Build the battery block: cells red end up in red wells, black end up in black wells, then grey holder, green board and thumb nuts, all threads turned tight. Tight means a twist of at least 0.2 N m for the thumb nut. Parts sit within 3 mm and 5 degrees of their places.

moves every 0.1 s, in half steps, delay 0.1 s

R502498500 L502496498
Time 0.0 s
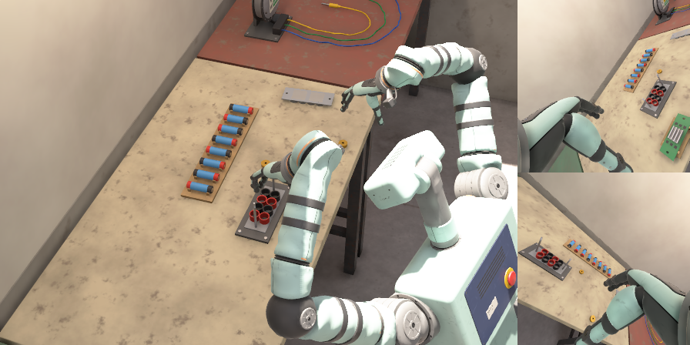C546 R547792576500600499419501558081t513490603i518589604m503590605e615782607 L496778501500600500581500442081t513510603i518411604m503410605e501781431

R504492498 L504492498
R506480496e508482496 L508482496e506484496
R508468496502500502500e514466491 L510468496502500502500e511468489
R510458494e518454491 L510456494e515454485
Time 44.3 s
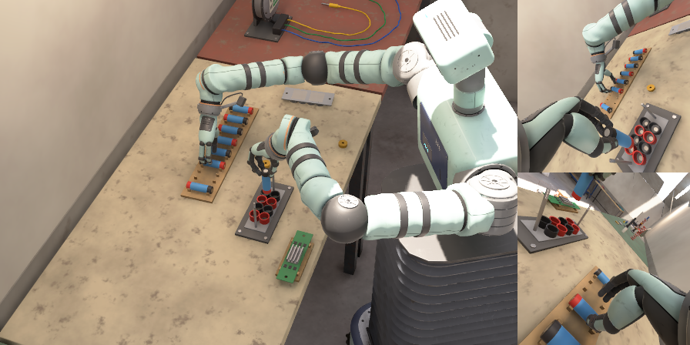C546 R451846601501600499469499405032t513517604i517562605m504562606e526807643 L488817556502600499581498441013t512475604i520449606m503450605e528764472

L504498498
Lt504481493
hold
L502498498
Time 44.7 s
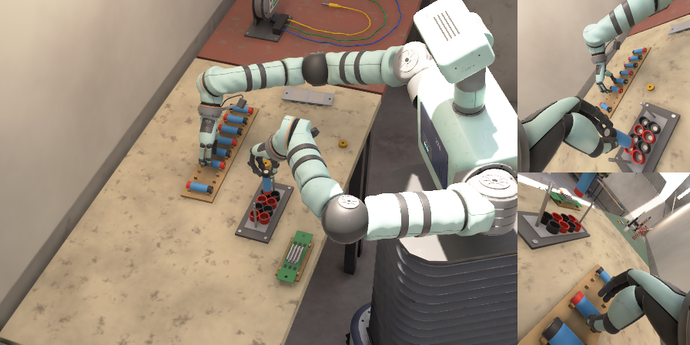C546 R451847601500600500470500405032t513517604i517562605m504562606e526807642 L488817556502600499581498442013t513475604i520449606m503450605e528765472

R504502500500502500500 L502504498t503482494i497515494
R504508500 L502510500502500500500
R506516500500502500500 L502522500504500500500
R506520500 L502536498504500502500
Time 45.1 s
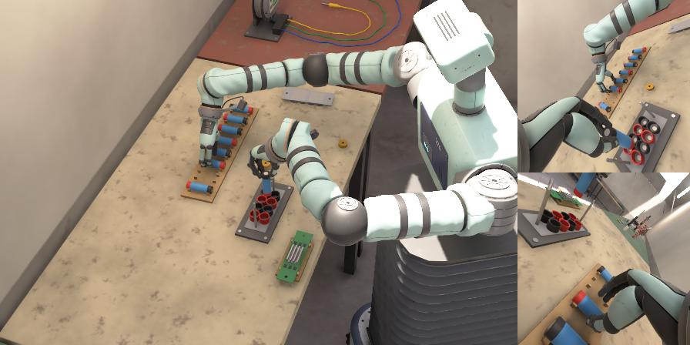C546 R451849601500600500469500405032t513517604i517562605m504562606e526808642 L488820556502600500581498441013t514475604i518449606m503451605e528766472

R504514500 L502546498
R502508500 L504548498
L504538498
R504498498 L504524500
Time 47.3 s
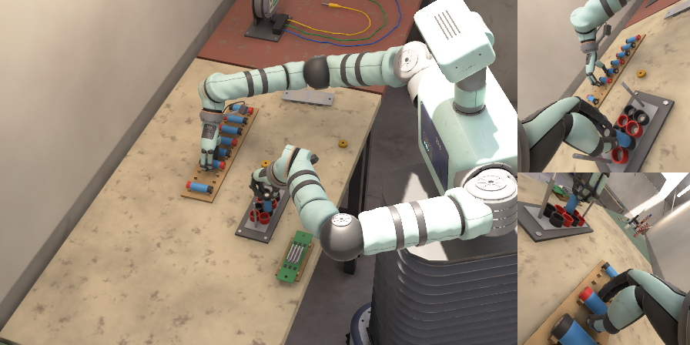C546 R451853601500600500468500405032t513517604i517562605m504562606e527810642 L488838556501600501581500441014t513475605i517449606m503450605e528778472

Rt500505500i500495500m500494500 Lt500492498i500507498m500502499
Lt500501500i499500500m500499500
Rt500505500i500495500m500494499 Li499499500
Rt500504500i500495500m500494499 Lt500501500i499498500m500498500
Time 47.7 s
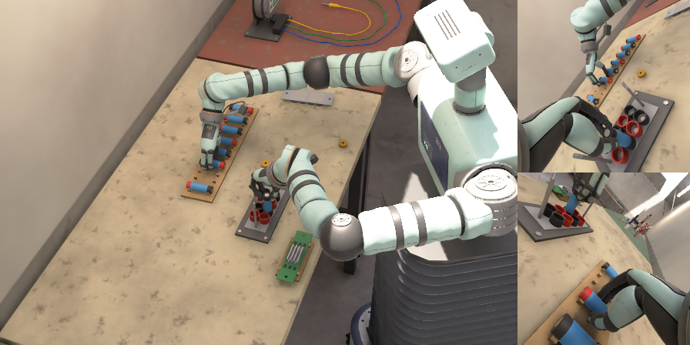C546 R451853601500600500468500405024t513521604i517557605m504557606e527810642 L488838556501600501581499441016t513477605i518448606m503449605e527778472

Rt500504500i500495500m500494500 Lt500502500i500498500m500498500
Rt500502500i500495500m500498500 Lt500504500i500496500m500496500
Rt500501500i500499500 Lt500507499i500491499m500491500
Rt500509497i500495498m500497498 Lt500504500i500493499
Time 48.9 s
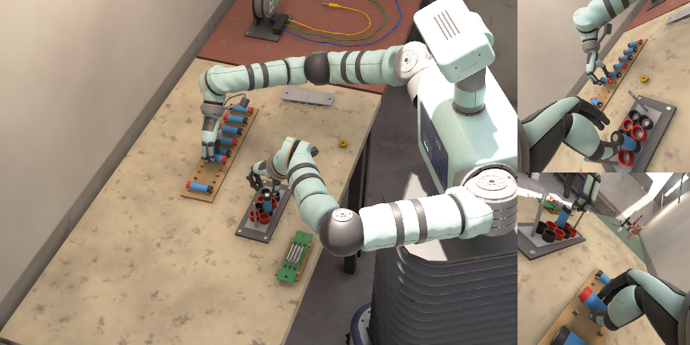C546 R454845600507599490461493408016t513524604i517553605m503553605e527808644 L488831557501600501581500441030t513482604i517439606m503439605e527774472

R561434487442540457500 L508414544
R565438487438542451500 L509412556
R569444485433544449500 L509422560500500502500
R571452482433546449500 L511438558
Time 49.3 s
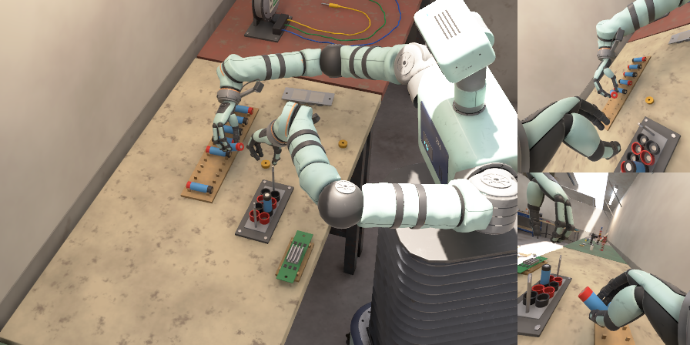C546 R468831596527579445430476432016t513524604i517552605m503553605e538810655 L489813568501600501581500441030t513482604i517439606m503439605e527764480

R573462482433546447500e598540543 L511460554
R575472480431544447500e606544533 L508478550
R571480481436542453500 L508492548500500502500
R563484483444538459500 L508498546
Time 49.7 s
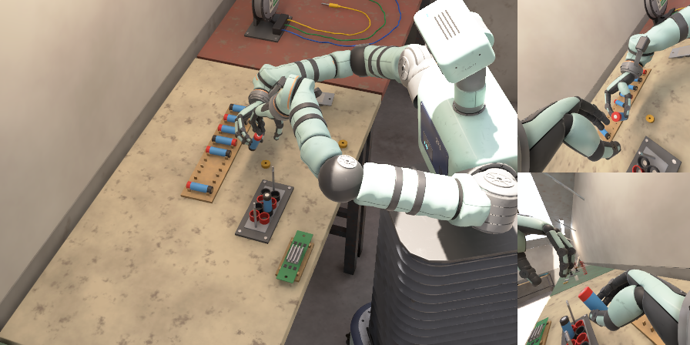C546 R483823591522531408405484472016t513524604i517552605m503553605e560818665 L491806580501600500581500441030t513482604i517439606m503439605e528758492

R547488486458528468500 L506504536
R531492488473518479500 L503512526
R518496493485508489500 L503518514
L504522504
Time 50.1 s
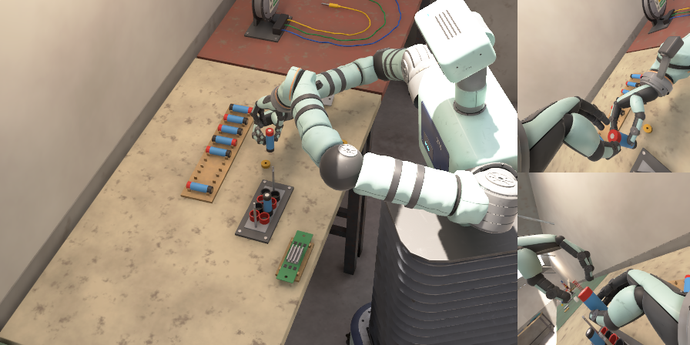C546 R491820588507501400400500493016t513524604i517552605m503553605e576824666 L492808588500600500581500441030t513482604i517439606m503439605e528760501

L502518500
L502510498
L504504498
hold
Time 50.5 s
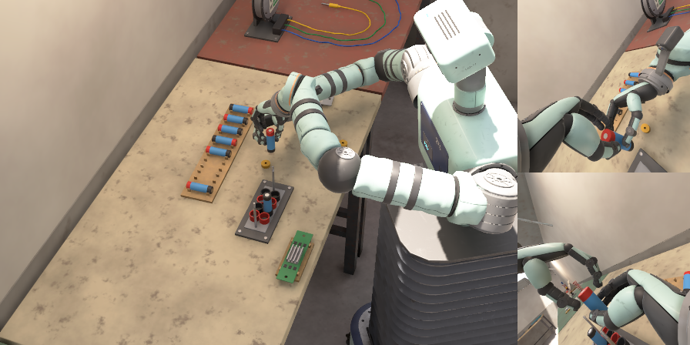C546 R491820588507500400400501493016t513524604i517552605m503553605e577825666 L492812588500600500581500441030t513482604i517439606m503439605e528762501

hold
R502496498
hold
hold
R502496496
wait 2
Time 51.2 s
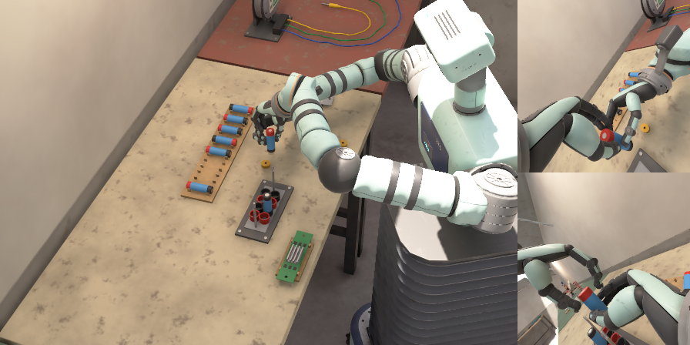C546 R491820588507500400400500493016t513524604i517552605m503553605e577825666 L492812588500600500581500441030t513482604i517439606m503439605e528762501

L502494492t500499500i500503499m500501500
L501492488t500495500i500507499m500505500
hold
L502496496m500505500
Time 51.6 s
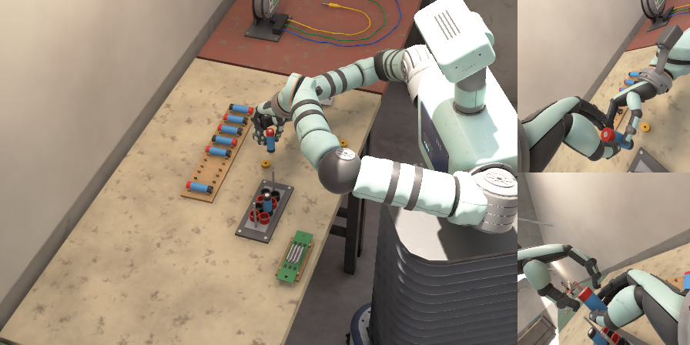C546 R491820588507500400400500493016t513524604i517552605m503553605e577825666 L492812587500600500581500441027t513481604i517442605m503440605e528762500

Lt500496500i500503500m500505500
Lt500496500i500503500m500505500
Lt500499500m500505500
Lt500501500i500498500m500505500
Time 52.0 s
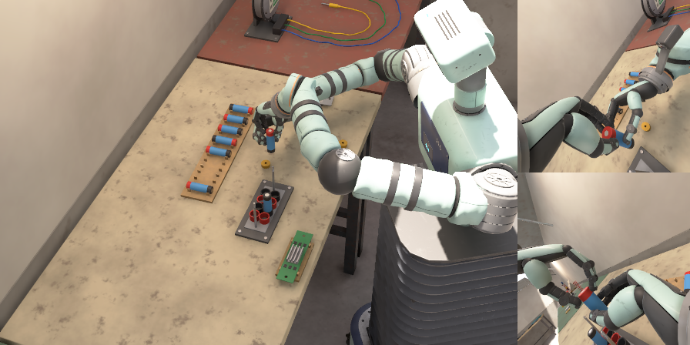C546 R491820588507500400400500493016t513524604i517552605m503553605e577825666 L492812587500600500581500441018t513477605i517447605m503447605e528762500

Rt502514496i500491497m501494498 Lt500495499i500502500m500501500
R502496500t501505499i500497499m500498499 Lt501487496i500506498m500502498
R502496502t500499500i500501500m500501500 Lt501484496i500509498m501503498
R502498508t500499500i500501500 Lt501488497i500507498
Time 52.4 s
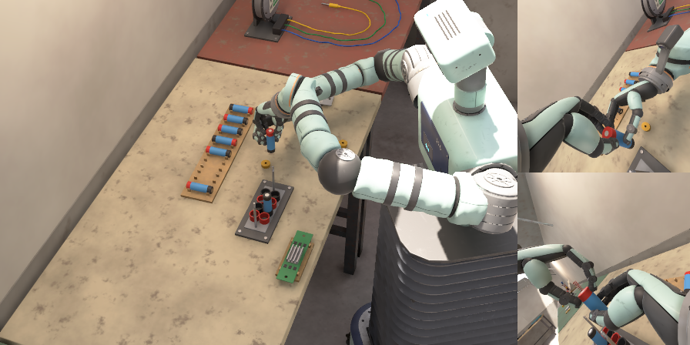C546 R491820588507500400400500493016t513524604i517553605m504553605e577825666 L492812587500600500581500441016t513476604i517447605m503448606e528762500

R501498516500500502500t500498500i500502500m500502500 L502498496t501488496i500508497
R493498530506496506500t500498500i500502500m500503500 L502496490m500505498
R486498543515490511500t500494500i500506500m500507500e486498499 L501496482t501487496
R472500547529480523500t500495500i500506500m500507500e460494494 L498498468
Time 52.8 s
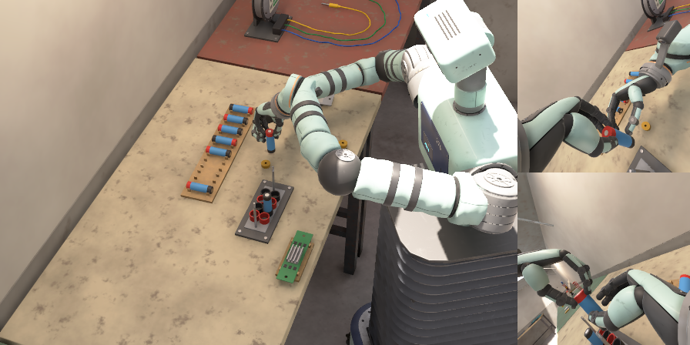C546 R490821592508502400400499492020t513522604i517555605m503555605e577825666 L492812586500600500581500441014t513475604i518448605m504448605e528762499

R460502546544470534500i500505500m500505500 L496498454498500498500
R452504542554462543500 L493498440t501486496i499508498m500505498
R450506538560458547500 L491498434
R448506537564456549500 L493496432t501485495i499510497m500506497
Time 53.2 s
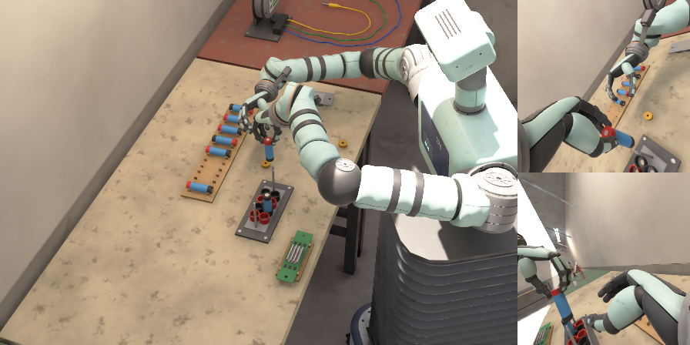C546 R482823603525535410407481468031t513517604i517561605m503562605e564820665 L490812577500600500581499441014t513474604i518448605m503448605e527762491

R450508537567456551500 L495496432t501484495i499511496
R452516536567456551500 L495498432498500498500e505498448
R454526536565456551500 L493498434t501483494i499511496m501506497e508498450
R454544534562456549500 L493502440
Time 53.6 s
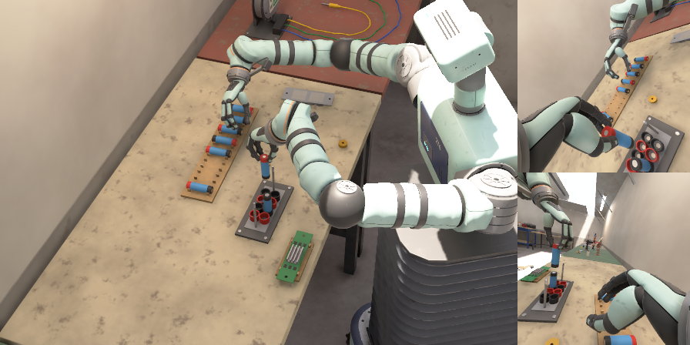C546 R471828613527581448434476429032t513517604i517561605m503562605e544809661 L488812563501600499581499441014t513474604i518448605m503448605e528762477

R458558532558460545500 L495508448
R467560526548470536500 L498514462498500498500
R479554517533478524500 L501516476
R490540508519488513500 L501512486
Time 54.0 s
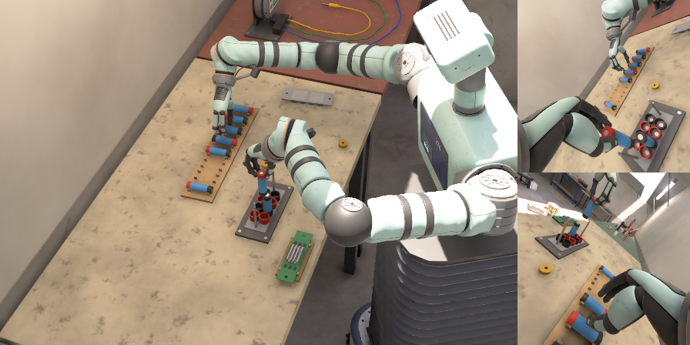C546 R460840622506599491464494407032t513517604i517561605m503562605e536808654 L486815552502600499581498441014t513474604i518448605m503448605e529763468

R498524502508496506500 L502508494
R502508498
L502498498
hold
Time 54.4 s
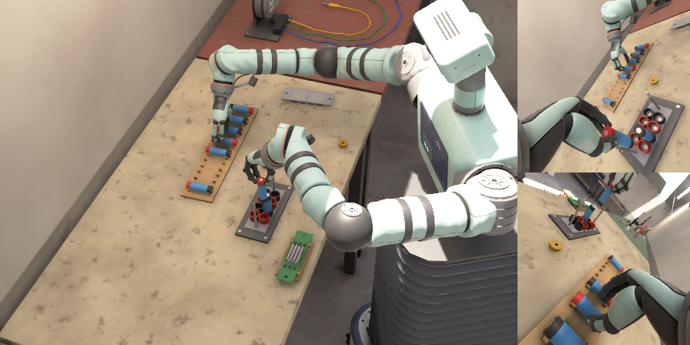C546 R458847623500600500470500405032t513517604i517561605m503562605e535810652 L486817550502600498581497441014t513474604i518448605m503448605e529765467

hold
R504502498500502502500 L504504500502500502500
R504510500 L504512500
R504516500 L506526500502500504500
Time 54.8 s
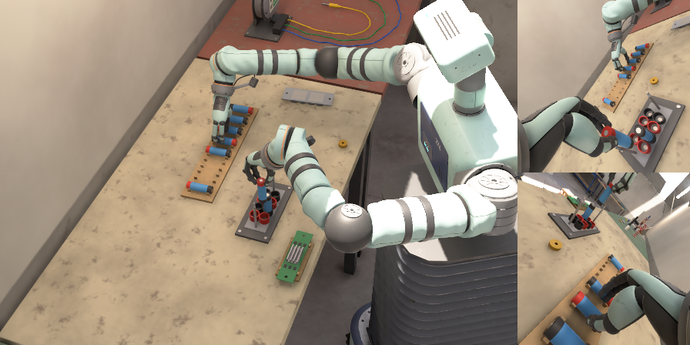C546 R459848623500600500469500405032t513517604i517561605m503562605e535810653 L486818550501600499581498441014t513474604i518448605m503448605e529765467

R504520500500502500500 L506540500504500504500
R502518500 L504550500
R502510498 L502550500
L502542498
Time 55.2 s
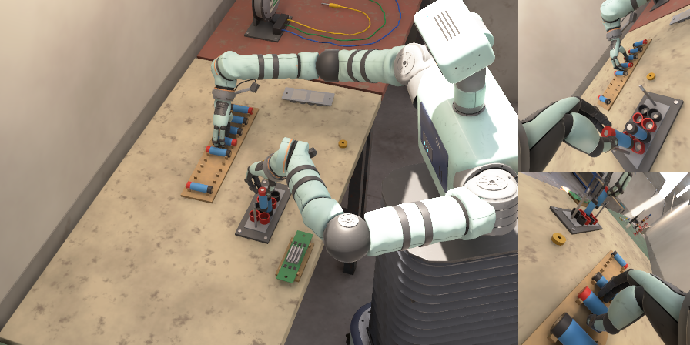C546 R459852624500600500468500405032t513517604i517561605m503562605e536812652 L486828550500600501581500441014t513474604i518448605m503448605e529772466

L504532498
L504526498
L502522498
L502514498
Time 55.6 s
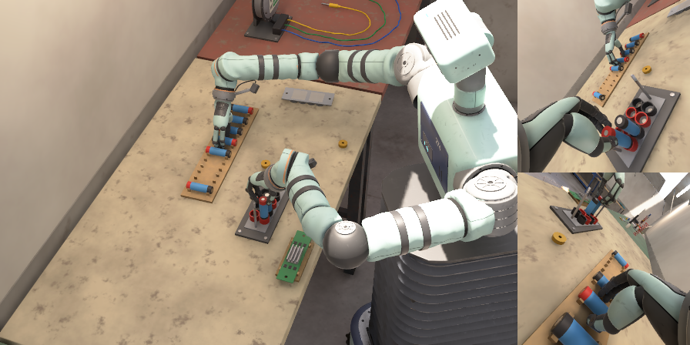C546 R459853624500600500468500405031t513517604i517561605m503561605e536812652 L486836550500600501581501441014t513474604i518448605m503448605e529777467

L502508498
hold
Rm501502500 L504498500
hold
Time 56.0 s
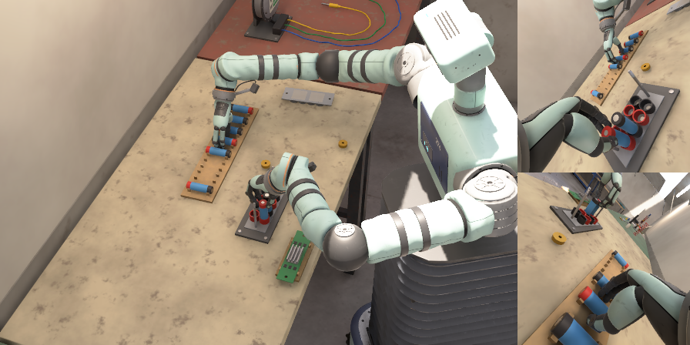C546 R459853624500600500468500405031t513517604i517561605m503561605e536812652 L486838550500600501581501441014t513474604i518448605m503448605e529779467

hold
Rt500503500i500497500m500499501 L502496498t501487496i499508497m500505498
Rt500505500i500495500m500496500 Lt500496499i500503499m500502499
Lt500501500i500499500m500499500
Rt500504500i500495500m500495500 Lt500501500i500499500
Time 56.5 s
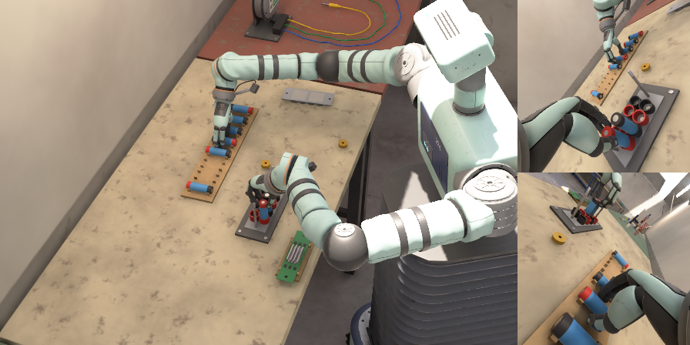C546 R459853624500600500468500405028t513519604i517559605m504560605e536812652 L486838550500600501581501441014t513475604i517447605m503448605e529779467

Rt500504500i500495500m500495500 Lt500501500i500498500m500498500
Rt500504500i500495500 Lt500502500i500498500m500497500
Rt500501500m500495500 Lt500506500i500494500m500493500
Ri500498500m499500500
